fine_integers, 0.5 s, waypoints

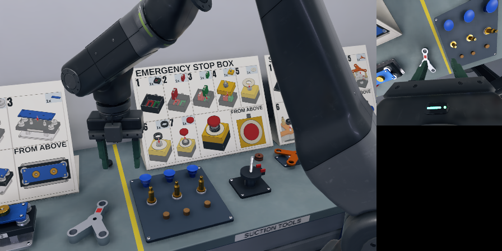R 566 110 142, 0 0 -100, -64 -77 1, 60. Base. Camera 8 401 548, 67 -59 -46, -67 -75 -1
56584,11049,14173,29475,-10747,-50,5990,0,0,0

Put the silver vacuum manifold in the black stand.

58877,17418,7350,28750,-12582,-36,5990,-5,-3,0
